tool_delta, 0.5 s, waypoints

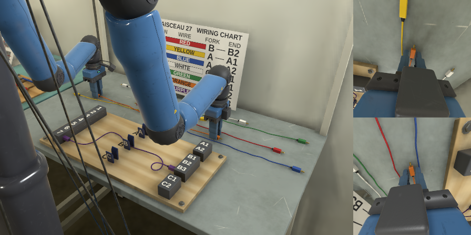R 135 664 957, 0 100 -1, -54 -1 -84, 20. L -354 665 1275, -1 100 0, 46 0 89, 20. Base. Camera 1534, 0 53 85, 100 0 0

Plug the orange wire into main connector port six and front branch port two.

R500500505500500500480 L500500505500500500480 B500500500
